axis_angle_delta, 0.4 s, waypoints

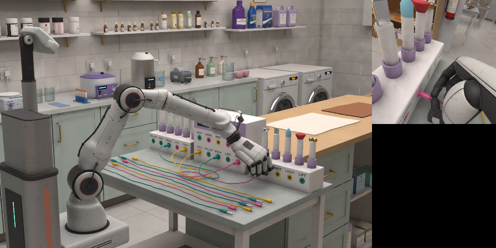R 720 -331 41, 40 4 -92, 5 -100 -2, 0, tips 21 56 155, 27 76 158, 9 63 92, -14 59 82, -31 58 74. Base. Camera -1010 -1598 746, 69 69 -22, 70 -71 0

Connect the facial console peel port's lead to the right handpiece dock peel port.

position: -0.6 0.0 0.2; rotation: -0.32 -0.24 0.92 0.7; gripper: 1.4; thumb: 0.4 -1.6 0.0; index: -0.3 1.6 -0.2; middle: 0.0 -0.1 1.2; ring: 0.0 -0.1 1.2; little: 0.0 -0.1 0.7
base: 0.1 0.0 0.1
